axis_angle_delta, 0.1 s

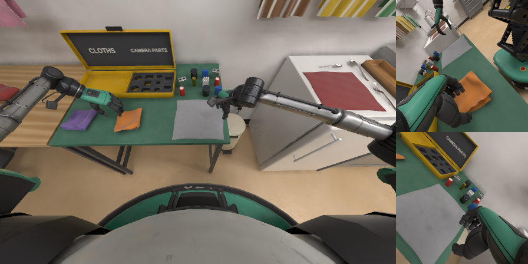R 454 -104 114, -1 -1 -100, 97 24 -1, 47, tips 15 16 125, 21 78 125, 4 78 125, -12 79 121, -27 81 109. L 477 404 68, 0 1 -100, -11 99 1, 48, tips 15 -15 125, 21 -79 126, 4 -78 125, -12 -78 122, -28 -80 110. Base. Head 0 57. Camera 90 0 567, 50 0 -87, 0 -100 0

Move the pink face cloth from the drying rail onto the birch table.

right position: 0.1 -0.1 0.2; gripper: 4.7; thumb: 0.0 0.0 0.0; middle: 0.0 0.0 0.1; ring: 0.0 0.0 0.0; little: 0.0 0.0 0.0
left position: 0.0 0.0 -0.1; rotation: -0.03 0.04 -1.00 1.6; gripper: 4.8; thumb: 0.0 0.0 0.0; index: 0.0 0.0 0.0; middle: 0.0 0.0 0.0; ring: 0.0 0.0 0.0; little: 0.0 0.0 0.0
base: 0.0 0.0 0.0
head: 0.2 0.0
